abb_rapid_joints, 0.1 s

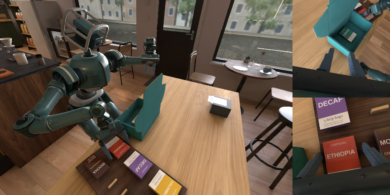R joints 69 62 -60 108 -120 83 50, 539 -323 36, 52 -7 -85, -14 -99 -1, 98. L joints 84 43 -44 111 -86 88 8, 455 103 233, 36 -59 -73, -86 -52 -1, 35. Torso joints 280. Base. Camera 830 -595 593, -41 72 -57, 86 51 3
T_ROB_R: MoveAbsJ [69.1,61.8,-60.5,108.0,-119.8,82.7,49.8], vmax, fine, tool0;
T_ROB_R: g_MoveTo 98.5;
T_ROB_L: MoveAbsJ [83.8,43.0,-43.7,110.6,-85.7,87.9,8.4], vmax, fine, tool0;
T_ROB_L: g_MoveTo 35.2;
Set_torso [280.1];
Set_base [0.0,0.0,0.0];

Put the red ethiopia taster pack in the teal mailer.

T_ROB_R: MoveAbsJ [69.0,62.1,-60.3,108.1,-119.5,82.3,49.9], vmax, fine, tool0;
T_ROB_R: g_MoveTo 69.5;
Set_base [0.0,0.1,0.0];
